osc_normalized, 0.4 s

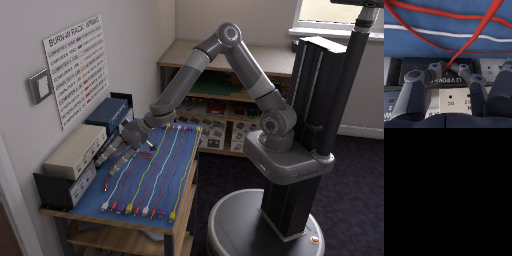R 705 -158 36, 67 -29 -69, 46 89 7, 4, tips 0 -15 175, 30 127 155, 0 13 177, -30 126 155. Base. Camera 812 855 756, -34 -78 -52, -92 38 3

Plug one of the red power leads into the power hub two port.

[0.030, -0.019, -0.004, 0.000, 0.000, 0.000, 1.00, 0.000, 0.000, 0.000, 0.000, -0.011, 0.005, 0.000, 0.000, 0.000, 0.000, 0.000, 0.000, 0.000, 0.000, 0.000]
